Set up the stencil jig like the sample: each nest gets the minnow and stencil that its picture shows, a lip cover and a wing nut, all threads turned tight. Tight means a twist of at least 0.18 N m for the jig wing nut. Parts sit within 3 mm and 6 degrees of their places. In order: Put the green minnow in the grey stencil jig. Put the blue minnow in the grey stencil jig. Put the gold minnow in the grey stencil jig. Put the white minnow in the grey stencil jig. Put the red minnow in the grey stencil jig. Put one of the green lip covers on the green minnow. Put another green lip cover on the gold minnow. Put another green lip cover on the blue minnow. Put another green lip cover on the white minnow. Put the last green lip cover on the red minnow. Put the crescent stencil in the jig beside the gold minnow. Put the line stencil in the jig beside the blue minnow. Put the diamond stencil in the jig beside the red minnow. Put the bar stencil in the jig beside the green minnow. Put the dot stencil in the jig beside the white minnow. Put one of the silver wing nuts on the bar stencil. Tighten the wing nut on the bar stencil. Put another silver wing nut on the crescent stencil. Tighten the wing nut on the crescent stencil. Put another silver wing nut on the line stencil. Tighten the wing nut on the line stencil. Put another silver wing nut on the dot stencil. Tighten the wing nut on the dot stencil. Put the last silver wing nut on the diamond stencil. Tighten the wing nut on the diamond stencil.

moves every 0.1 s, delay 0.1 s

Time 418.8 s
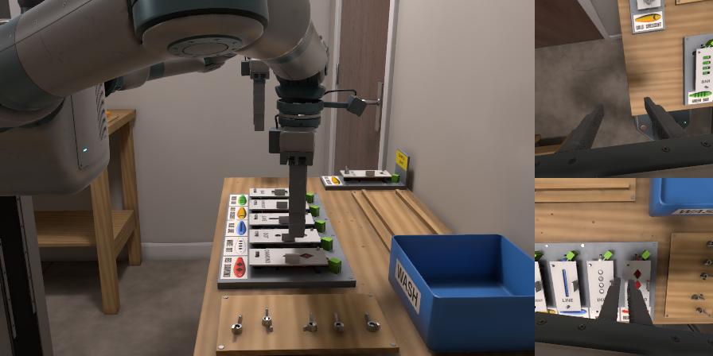C516 R511572423500600500485500401015e483486344 L492553555500600500506500400080e449509624

R517499458500525500500e480507476
R516499458500525500500e481506479
R517499458500525499500e482504482
R517500458499525499500e483505483
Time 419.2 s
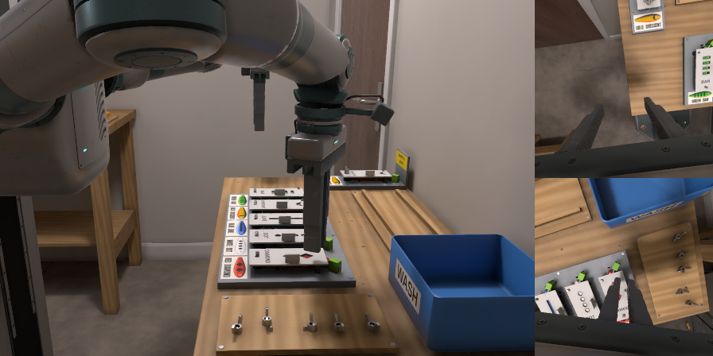C516 R517572409500600501458500409015e476488336 L492553555500600500506500400080e449509624

R517500458499525500500e484506484
R516499459500525500500e486505487
R516499458500525500500e486506487
R516499459500525500500e487505488
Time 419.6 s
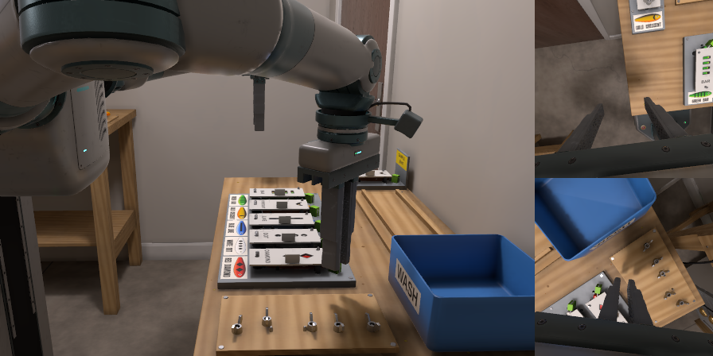C516 R523572395500600500434500425015e470490330 L492553555500600500506500400080e449509624

R516502459499525500500
R516505461499524499500
R512510470499521499500
R508514480500516499500
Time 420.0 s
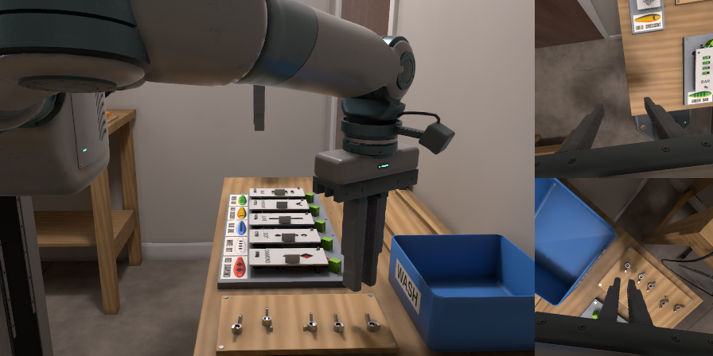C516 R528573382500600500415500447015e465492326 L492553555500600500506500400080e449509624

R503512490
R501507496500504500500
hold
R499499500
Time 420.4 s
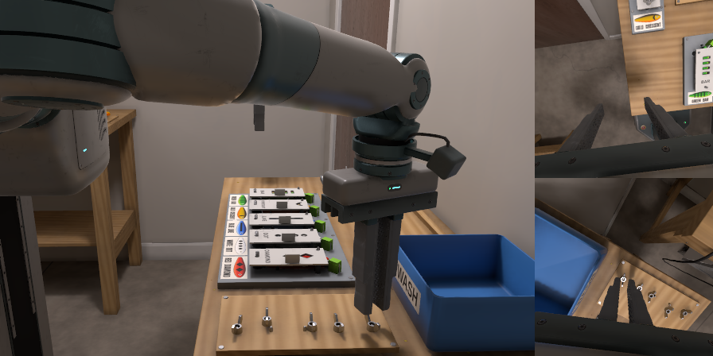C516 R531577377500600501409500459015e464494324 L492553555500600500506500400080e449509624

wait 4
R499499501
hold
hold
R499502500500501500500
R500505500500502500500
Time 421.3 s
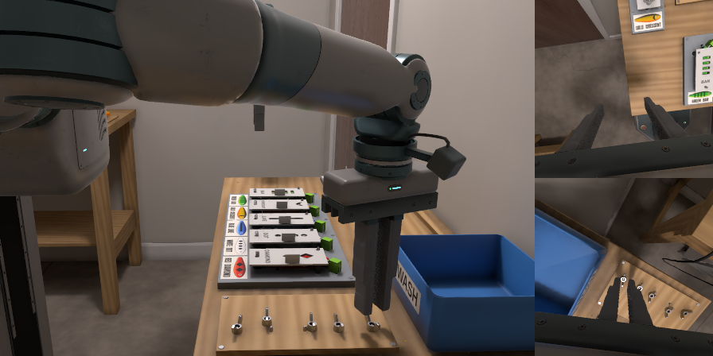C516 R531577377500600500409500459015e465494325 L492553555500600500506500400080e449509624

R500509500
R500510500
R499509500
R499506500
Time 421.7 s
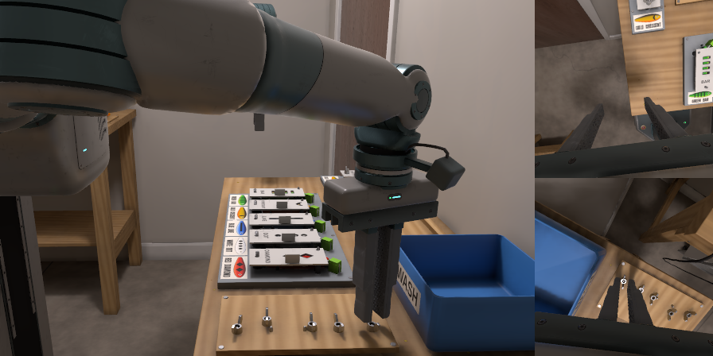C516 R531580377500600500408500461015e465495325 L492553555500600500506500400080e449509624

R499503500
R499502500
hold
hold
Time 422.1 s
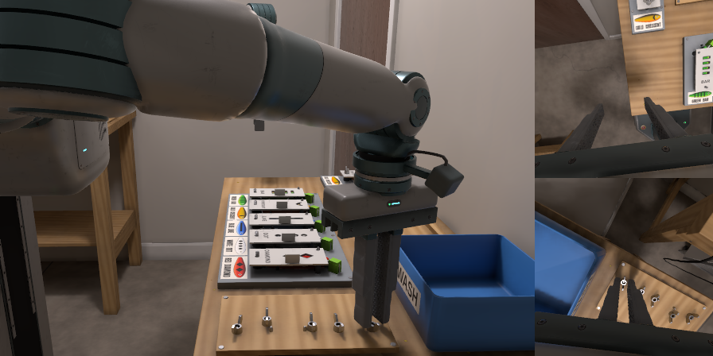C516 R531581377500600500408500461015e465496325 L492553555500600500506500400080e449509624

R499499500500500500485
hold
hold
hold
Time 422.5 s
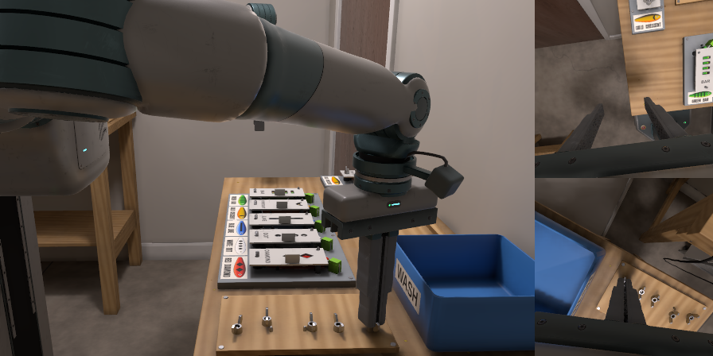C516 R531581377500600500408500461002e465496325 L492553555500600500506500400080e449509624

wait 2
R499491500
R499482502
R496470511e502485505
R491464524500501500500e505479509
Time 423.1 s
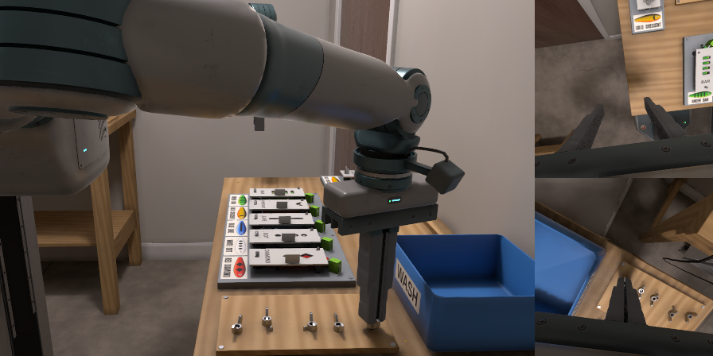C516 R531579377500600500408500461002e465495325 L492553555500600500506500400080e449509624

R485470541
R481481555499502500500
R478492563
R477497567e529487529
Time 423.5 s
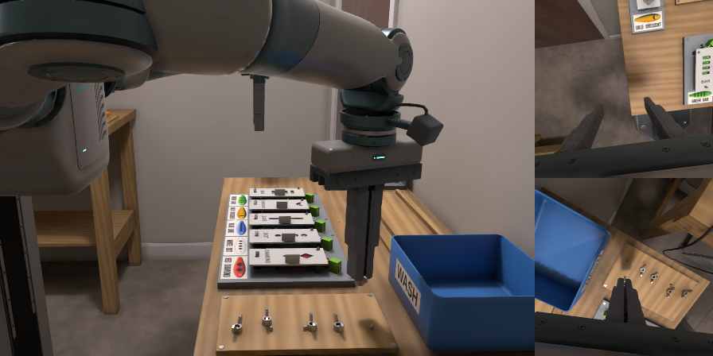C516 R527570388500600500407500462002e468489328 L492553555500600500506500400080e449509624

R476499568501501500500e530487533
R476499568501502500500e531486536
R476499568e532487540
R476499568e533488544
